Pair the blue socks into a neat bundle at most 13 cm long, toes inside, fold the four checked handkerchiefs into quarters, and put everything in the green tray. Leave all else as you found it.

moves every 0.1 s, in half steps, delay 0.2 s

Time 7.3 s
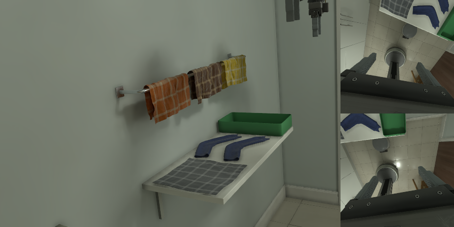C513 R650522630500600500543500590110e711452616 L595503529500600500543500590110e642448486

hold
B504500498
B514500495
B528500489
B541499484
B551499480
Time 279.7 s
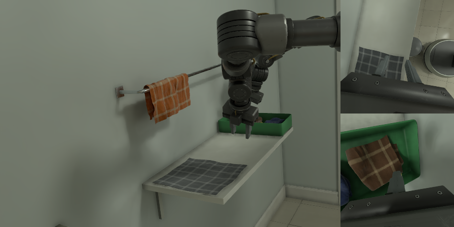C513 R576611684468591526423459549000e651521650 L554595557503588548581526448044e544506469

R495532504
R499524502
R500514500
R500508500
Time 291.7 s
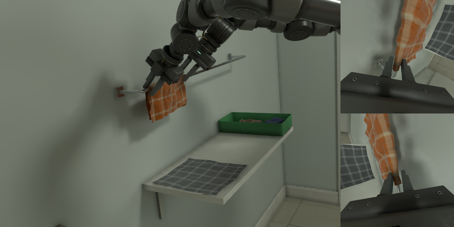C513 R507542576429569515440430538022e616506584 L480544537441571538560571462022e550483456

L500500500
L500500500500500500497
hold
L502500501500500500497
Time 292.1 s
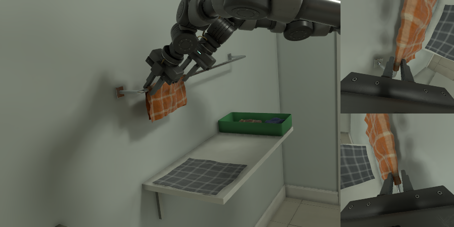C513 R507542576429569515440430538022e616506585 L480544537441571538560571462016e550483456

hold
L500500500
hold
R497500500e499516504
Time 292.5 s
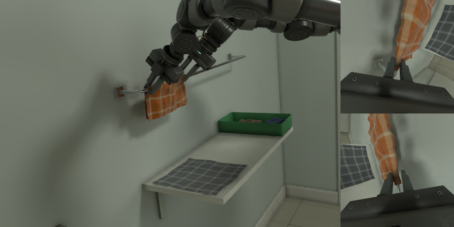C513 R507542576429569515440430538022e616506585 L480544536441571538560571462014e550483456

R494502501e496526505
R493504502e496530505
R495504504e498528506
Re500528507
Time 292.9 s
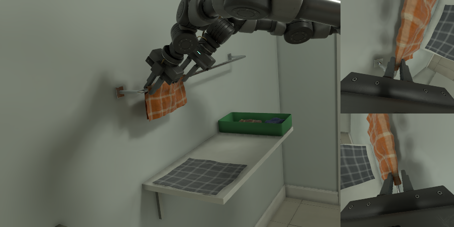C513 R506542576429569515440430538022e616510585 L480544536441571538560571462014e550483456

R498502503
R498502503502500501497
R500502500
R501502498
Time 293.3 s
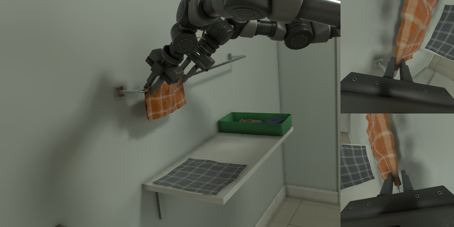C513 R506543577429569515440430538022e616514586 L480544536441571538560571462014e550483456

R501502498500500500497
R504504498
R501502498500500500497
hold
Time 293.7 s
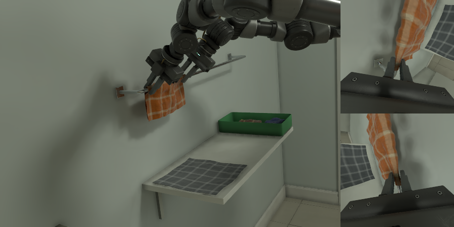C513 R506543576429569515440429538017e616515586 L480544536441571538560571462014e550483456

R500500500499500502497
hold
R500500500500500500500
hold
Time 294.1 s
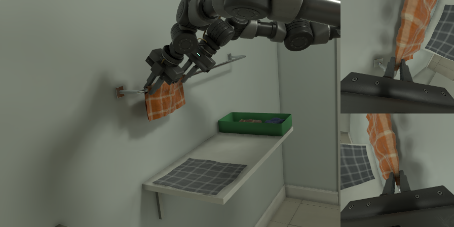C513 R506543576428568515441429538014e616515587 L480544536441571538560571462014e550483456

hold
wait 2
R502498501 L503498500
R503496500 L503496500
R506494499 L504494498500500500497
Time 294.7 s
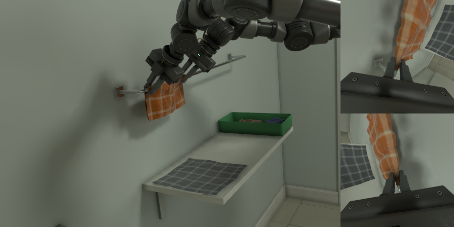C513 R506543576429568515440429538014e616515587 L480544536441571538560571462014e550483456

R508492499 L507492498499500502508
R508490499 L508490496
R511490498 L511488495
R511488498 L512486494
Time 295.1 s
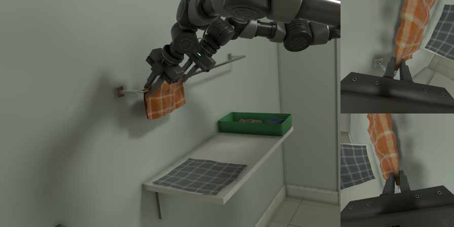C513 R507543576429569515440430538014e616515588 L481543536441571538560570462014e550483456

R511488498 L511488495
R510490497 L508490496
R508492499 L507492498
R506494499 L506494499
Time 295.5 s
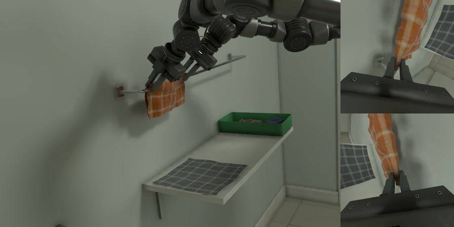C513 R508541576429569515440430538014e616516588 L482541535440571538560571462014e551482454

R503498502500500500497 L503498500500500500497e503492500
R502500501 L501500498
R503500500 L501498498
R504498498 L504496498
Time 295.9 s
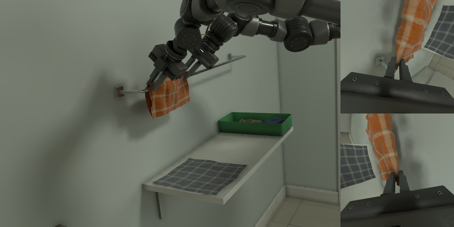C513 R509540576429568515440429538010e616516589 L483541535440571538559571462010e551480454

R503498500 L504496498500500500497
R503496500 L503496500
R503496500 L503498500500500500497
R503496500 L503498500
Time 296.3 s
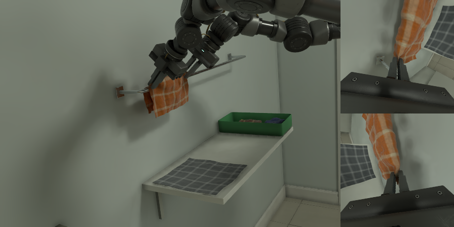C513 R510540576429568515440429538010e616516589 L483540535440571538559571462004e551480453

R503498500 L502502497
R503498500 L501498498
R504498501 L501496498
R506496499 L503496500500500500508
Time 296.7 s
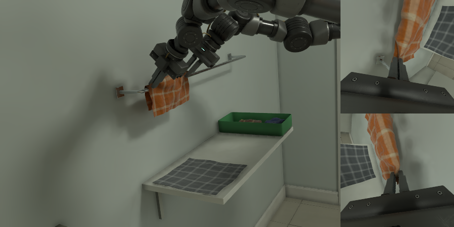C513 R510539575429568515440429538010e616516590 L484539534440571538559571462002e552480453

R506496499 L504496498
R504496498 L504496498
R503496500 L504496498
R504496501 L504494498
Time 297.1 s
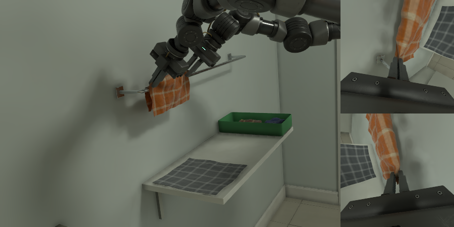C513 R511539575429568515440429538010e616517590 L484539534440570538559571462002e552480452

R506494499 L504494498
hold
R503498500 L503498500
hold
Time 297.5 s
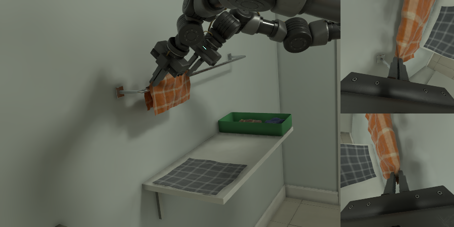C513 R512538575429568515440429538010e616517590 L485538533440571538559571462002e552479452

hold
hold
hold
hold
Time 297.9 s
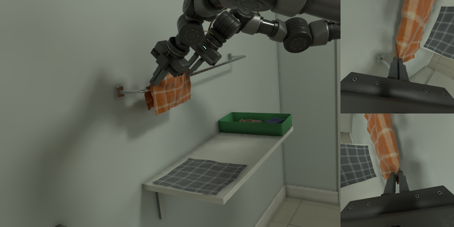C513 R512538575429568515440429538010e616517590 L485538533440571538559571462002e552479452

hold
hold
hold
hold
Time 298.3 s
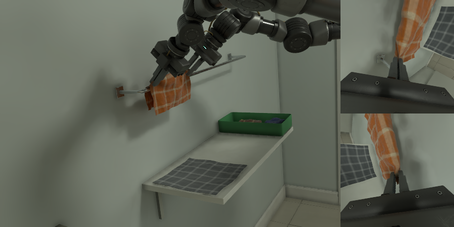C513 R512538575429568515440429538010e616517590 L485538533440571538559571462002e552479452

hold
hold
hold
hold
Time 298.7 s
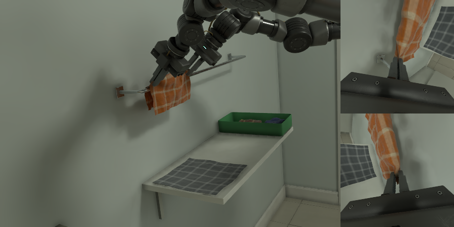C513 R512538575429568515440429538010e616517590 L485538533440571538559571462002e552479452

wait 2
R500498500500500500495 L502498501500500500490
R501498498500500500495 L503498500
R504496498500500500495 L503496500
L502496497
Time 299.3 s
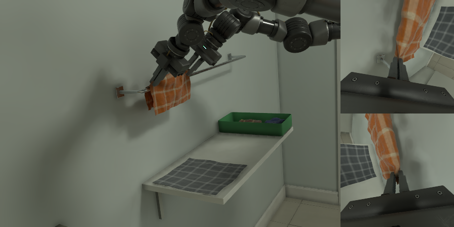C513 R512538575429568515440429538008e616517590 L485538533440571538559571462002e552479452

R506496499 L504494498
R506496499 L504496498
L504496498
R502498501 L503498500
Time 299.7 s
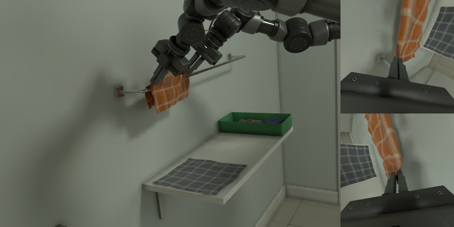C513 R513537574429568515440429538007e616517591 L486537533440570538559571462002e552479451

hold
hold
hold
hold
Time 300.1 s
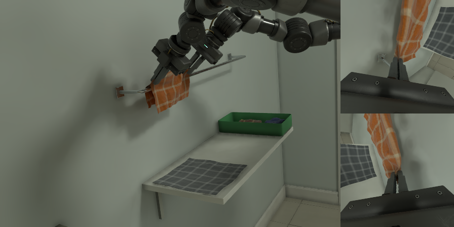C513 R513537575429568515440429538007e616517591 L486537533440570538559571462002e552479451

hold
hold
hold
hold
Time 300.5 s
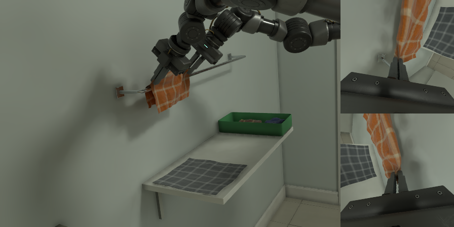C513 R513537575429568515440429538007e616517591 L486537533440571538559571462002e552479451

hold
hold
hold
Re500476503
Re502456504
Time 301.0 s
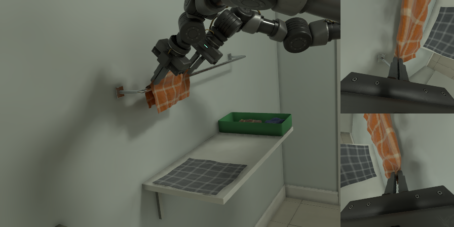C513 R513537575429568515440429538007e616517591 L486537533440571538559571462002e552479451

R502498501e499450502
R501498498500500500500e504456498
R501498498e501458496
Re504458495
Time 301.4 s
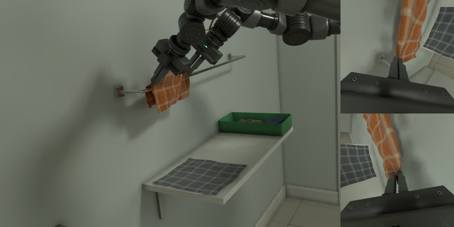C513 R513537574428568515441429538007e617508591 L486537533440571538559571462002e552479451

R502500501e506458495
Re503462492
Re504466491
Re504468491
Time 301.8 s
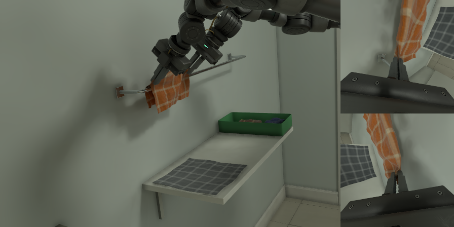C513 R513537575428568516441429538007e617500590 L486537533440571538559571462002e552479451

Re504468491
R503490500 L501490498
R506478499 L504480498
R511466495 L509464494
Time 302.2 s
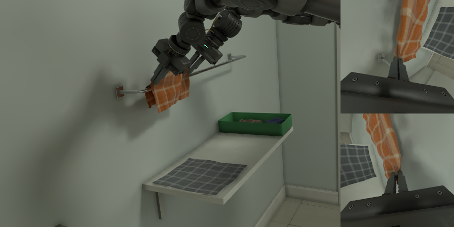C513 R513537575429568516441429538007e618495589 L486537533440571538559571462002e552479451

R516454492 L516454492
R526448484e512460501 L526450484
R537450480e515454511 L536450477
R549456476 L549454474
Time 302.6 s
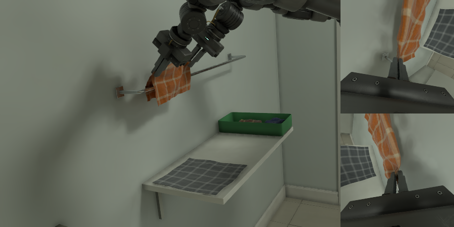C513 R515529573429568515441429538007e619491588 L488529532440571538559571462002e554476449

R557462472 L556462474e524472463
R559478476498500499500 L560480479500500497500
R559496484498500496500e518476530 L559496484498500496500
R561516498e521472540 L561516495496500495500
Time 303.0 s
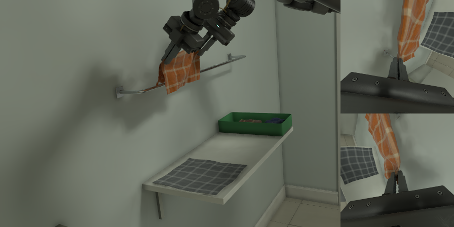C513 R527520567428568515441429538007e623482594 L500520526440570538559571462002e559470441

R564532507498500496500e524476549 L564532507496500495500
R563544519496500495500e524482552 L563542519496500495500
R557548527495500494500e526480549 L557546527496502495500
R545548533498500493500e525480543 L545548533496502495500
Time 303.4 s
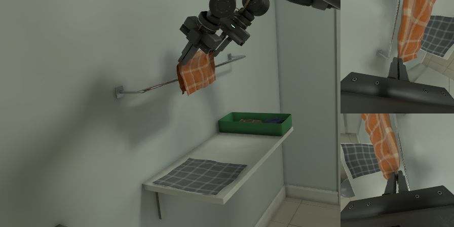C513 R539526568430570514439431539007e627477603 L513526526442573537562568461002e560468441

R535546538498500493500e522488541 L535546538496500495500
R529546538498500493500e518504543 L528546540496500495500
R527548542496500495500e515518548 L525548540498500496500
R527548544496500495500 L528548543498500496500
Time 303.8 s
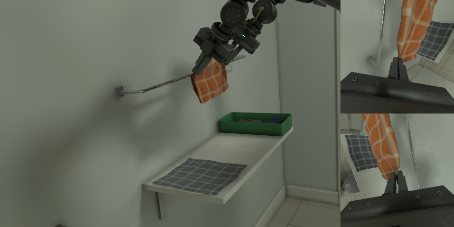C513 R547535575433573513437434541007e632475612 L520535533445576535564565459002e558468450

R528548543496500495500 L528548543498500496500
R526546539 L528546540498500496500
R524542535498500496500 L524542535498500496500
R518534526 L518532526
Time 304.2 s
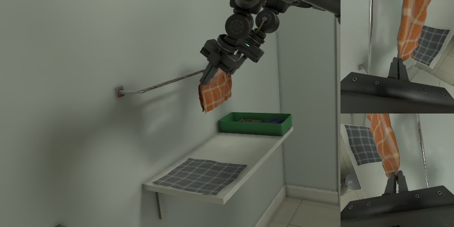C513 R553545584435575512435437542007e635481622 L526545542447578534565563458002e555470462

R511522518 L513522517
R507512508 L507512508500500497500
hold
L502500501
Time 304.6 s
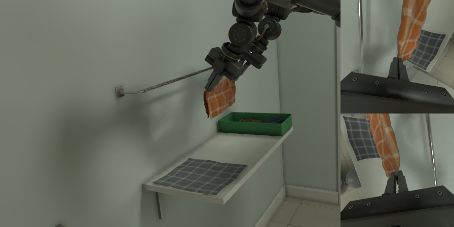C513 R556550588436576511434438543007e636484627 L529551546448579533566562458002e554472468

hold
hold
L500500500
hold
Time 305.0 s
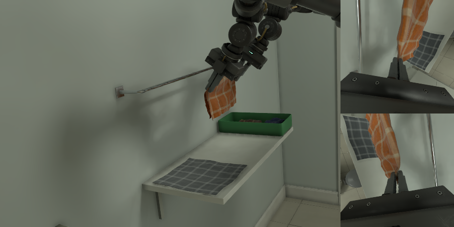C513 R556551588436576511434438543007e636484627 L529551546449579533567561457002e554472468

hold
hold
R502500501
hold
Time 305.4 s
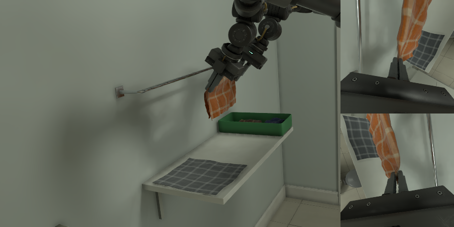C513 R556550588436576511434438543007e636484627 L529551546449579533567561457002e554472468

hold
hold
hold
hold
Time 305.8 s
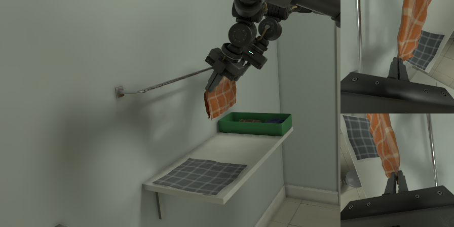C513 R556551588436576511434438543007e637484627 L529551546449579533567561457002e554472468

hold
hold
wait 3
R504506508498500499500 L504508508
R507516518 L507516518e501500526
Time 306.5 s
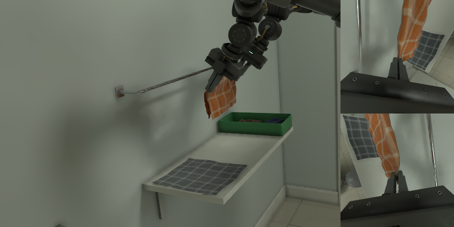C513 R556551588436576511434438543007e637484627 L529551546449579533567561457002e554472468

R512528531 L512526531498500499500
R514536542500500497500 L515534541
R516542549498500496500 L517542547497500498500
R517544552e527526542 L517546552
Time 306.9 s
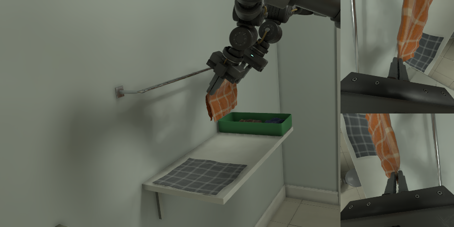C513 R558556594437577511433439543007e639488632 L531556552449580533567561457002e554474476

R516548553497500498500 L516546553500500497500
R514548552 L514546552500500497500
R513548554498500496500 L514546552498500496500
R512546555 L513548554
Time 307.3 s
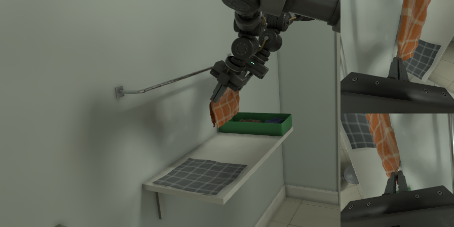C513 R561565605438578509432441544007e644495641 L534565562450581532568559456002e553480489

R510546557498500496500 L512546555498502496500e510532561
R509544559 L508546557e512532561
R506542559497500498500 L506542559498500496500
R505544561 L505544561
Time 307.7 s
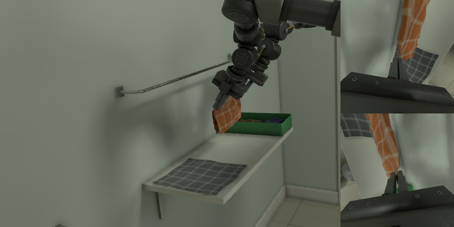C513 R563575616440580508431443545007e650502648 L536575574453583531569556455002e555486502

R502544561498500496500 L504544560500500497500
R500546557498500496500 L500546557498500499500
R498546550 L497548552498500496500
R497550545498500499500e507526508 L497550545
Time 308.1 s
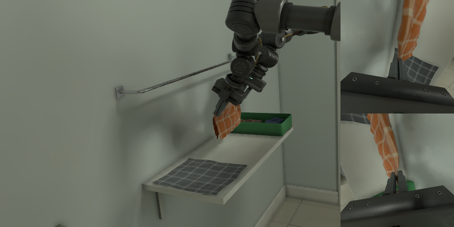C513 R563584628442581507429446546007e655509653 L537584586454584529571554455002e559495514

R496548536 L495548534
R494544525 L494542525
R494534515 L494532515500500500500
R497526508 L497526510
